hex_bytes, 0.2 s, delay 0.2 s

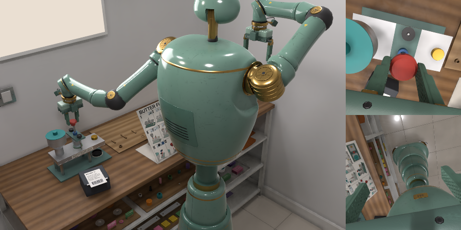R 362 531 1497, 0 100 0, 68 0 -74, 110. L -524 851 1501, -7 99 8, 74 0 67, 38. Base. Camera 1113, -1 48 87, 100 3 0

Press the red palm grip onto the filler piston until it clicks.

8008008008008008000007F880C835800800800BFA800800800
